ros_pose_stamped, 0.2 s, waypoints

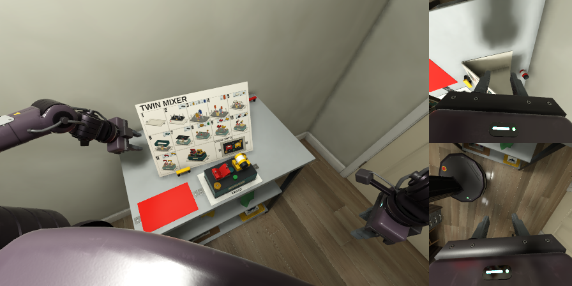R 343 -301 192, 0 0 -100, 90 -44 0, 50. L 439 426 134, 46 -18 -87, 82 46 34, 44. Base. Head 17 53. Camera 123 23 692, 57 18 -80, 30 -95 0
right_pose: {position: {x: 0.3428, y: -0.3009, z: 0.1921}, orientation: {x: -0.849, y: -0.529, z: 0.000, w: 0.001}}
right_gripper: {position: 0.0501}
left_pose: {position: {x: 0.4389, y: 0.4258, z: 0.1345}, orientation: {x: 0.517, y: 0.816, z: 0.052, w: 0.251}}
left_gripper: {position: 0.0445}
base: {forward: 0.0000, left: 0.0000, turn_left: 0.000}
head: {pan: 0.303, tilt: 0.929}

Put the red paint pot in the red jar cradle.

right_pose: {position: {x: 0.3425, y: -0.3012, z: 0.1917}, orientation: {x: -0.849, y: -0.529, z: -0.002, w: 0.002}}
left_pose: {position: {x: 0.4818, y: 0.4403, z: 0.1178}, orientation: {x: 0.472, y: 0.827, z: 0.013, w: 0.304}}
base: {forward: 0.0002, left: 0.0001, turn_left: 0.000}
head: {pan: 0.295, tilt: 0.929}
